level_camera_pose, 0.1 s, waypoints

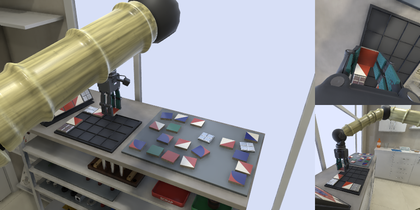R -188 574 978, 0 100 -1, -43 0 -90, 48. Camera 630, 0 50 87, 100 -1 0
R453644494500600499457500410048

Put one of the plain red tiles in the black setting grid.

R451645495500600500456500410043
